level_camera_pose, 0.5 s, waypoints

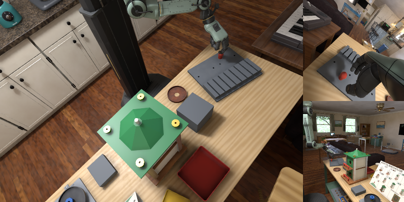R 248 816 817, 0 100 0, 57 0 -82, 46, tips 19 24 149, 31 88 150, 9 89 150, -13 48 80. Base. Camera 915, -15 85 51, 98 18 0
R562704454500600500557500418046t500500500i500500500m500500500r500500500 B500500500

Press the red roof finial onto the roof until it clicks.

R568709454500600500557500418046
